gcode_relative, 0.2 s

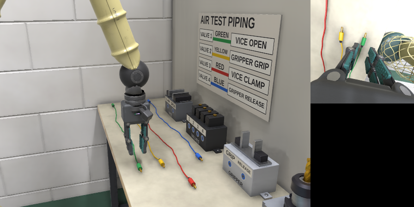R 536 -310 69, -1 0 -100, -93 38 1, 29. Base. Camera 95 -991 479, 57 76 -32, 79 -61 -1

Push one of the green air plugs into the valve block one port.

G91 G1 X-1.2 Y-3.8 Z-22.6 A-0.2 B-0.5 C0.0 S29.5
